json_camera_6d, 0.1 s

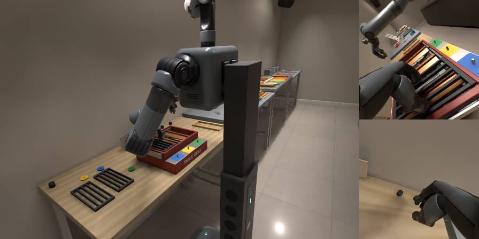R -55 -65 1659, 6 94 33, -48 -26 84, 17, tips 17 30 123, 25 64 125, 6 63 124, -13 40 66. L -145 136 1217, 5 93 37, -58 33 -74, 54, tips 16 -11 124, 27 -82 125, 6 -82 124, -14 -42 56. Base. Camera 656, -6 -94 -33
{"right": {"position": [-0.055, -0.065, 1.659], "rotation": [-0.875, 0.209, -0.437, -0.481, -0.265, 0.836], "gripper": 0.017, "thumb": [0.017, 0.030, 0.123], "index": [0.025, 0.064, 0.125], "middle": [0.006, 0.063, 0.124], "ring": [-0.013, 0.040, 0.066]}, "left": {"position": [-0.145, 0.136, 1.217], "rotation": [0.809, 0.176, -0.560, -0.585, 0.327, -0.742], "gripper": 0.054, "thumb": [0.016, -0.011, 0.124], "index": [0.027, -0.082, 0.125], "middle": [0.006, -0.082, 0.124], "ring": [-0.014, -0.042, 0.056]}, "base": [0.000, 0.000, 0.000]}

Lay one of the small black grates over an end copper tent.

{"right": {"position": [-0.055, -0.066, 1.659], "rotation": [-0.875, 0.209, -0.437, -0.481, -0.265, 0.836], "gripper": 0.016, "thumb": [0.017, 0.031, 0.124], "index": [0.025, 0.064, 0.125], "middle": [0.006, 0.064, 0.124], "ring": [-0.013, 0.040, 0.066]}, "left": {"position": [-0.151, 0.112, 1.204], "rotation": [0.809, 0.177, -0.560, -0.585, 0.327, -0.742], "gripper": 0.061, "thumb": [0.017, -0.008, 0.124], "index": [0.027, -0.084, 0.125], "middle": [0.006, -0.085, 0.124], "ring": [-0.014, -0.041, 0.061]}, "base": [0.000, 0.000, 0.000]}
